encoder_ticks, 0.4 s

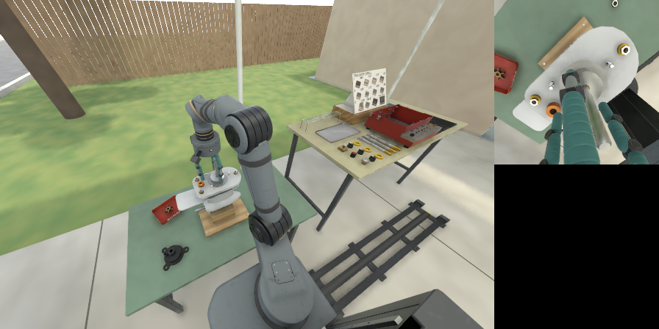R joints 17 -30 14 92 -25 87 -12, 540 35 344, 1 0 -100, 0 -100 0, 75. Torso joints 643. Base. Camera 14 130 864, 66 -34 -67, -45 -89 0
2238,1702,2204,3100,1760,3038,1915,75,643,0,0,2048

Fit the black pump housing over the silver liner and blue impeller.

2134,1671,2214,3044,1736,3097,1943,75,643,0,0,2048
